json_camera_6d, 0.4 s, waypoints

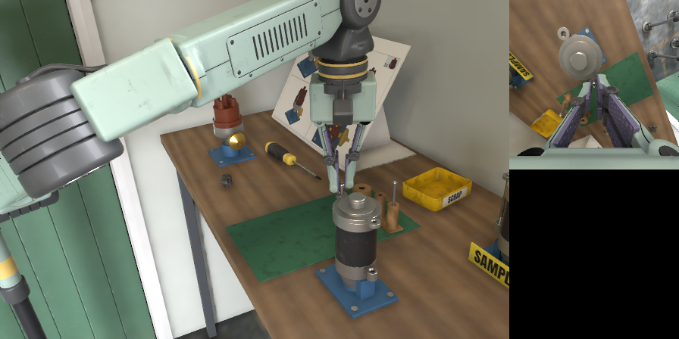R 127 8 651, 8 88 47, -98 -1 19, 8. Base. Camera 497, -9 -88 -47
{"arm": {"position": [0.127, 0.008, 0.651], "rotation": [-0.169, 0.473, -0.865, -0.982, -0.006, 0.188], "gripper": 0.008}, "base": [0.000, 0.000, 0.000]}

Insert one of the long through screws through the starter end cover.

{"arm": {"position": [0.128, 0.018, 0.656], "rotation": [-0.169, 0.474, -0.864, -0.982, -0.007, 0.189], "gripper": 0.000}, "base": [-0.001, 0.000, 0.000]}
